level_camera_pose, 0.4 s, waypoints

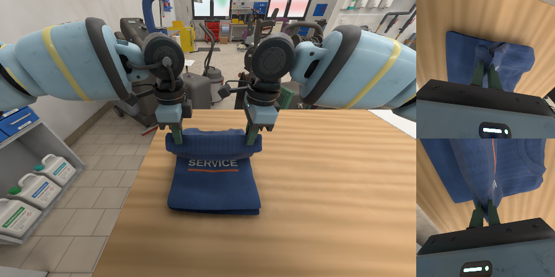R 119 268 297, -1 100 2, 1 -2 100, 11. L -85 268 301, 0 100 1, 1 -1 100, 11. Base. Head 0 42. Camera 434, 0 67 74, 100 0 0
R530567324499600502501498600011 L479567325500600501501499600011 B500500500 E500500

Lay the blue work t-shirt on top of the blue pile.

R530572320499599489501511599005 L479572321500599488501512599007
